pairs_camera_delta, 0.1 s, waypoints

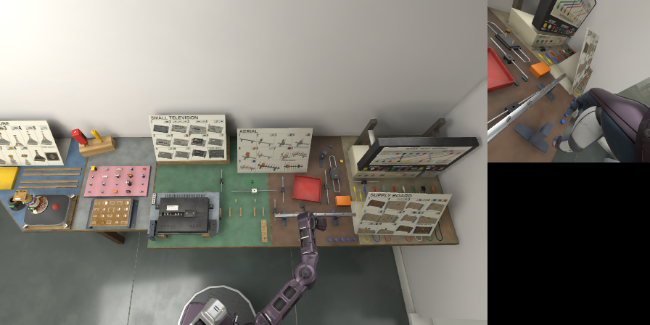R 376 318 1579, -1 44 90, 100 -8 5, 27, tips 13 12 105, 13 66 106, 5 37 63, -8 34 56, -18 33 50. Base. Camera 2472, 1 -43 -90

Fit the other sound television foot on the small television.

position x=-1 y=+12 z=+35 rotation rx=-0.2 ry=-0.2 rz=-0.4 grip=+1 thumb thumb_x=+0 thumb_y=+0 thumb_z=+0 index index_x=+0 index_y=+0 index_z=+0 middle middle_x=+0 middle_y=+1 middle_z=+0 ring ring_x=+0 ring_y=+0 ring_z=+0 little little_x=+0 little_y=+0 little_z=-1 | base forward=+0 left=+0 turn_left=+0.0
